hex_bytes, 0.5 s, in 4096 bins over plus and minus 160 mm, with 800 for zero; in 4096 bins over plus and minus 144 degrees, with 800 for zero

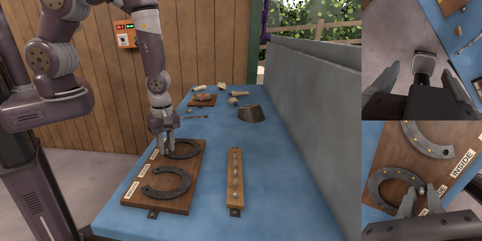R -75 342 553, -1 100 0, -89 -1 -45, 26. L -146 152 1069, 0 100 0, 52 0 -85, 94. Base. Camera 390, -3 40 91, 100 8 0

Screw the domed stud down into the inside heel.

80C8008008007F9A34FFF800800800800800800000800800800
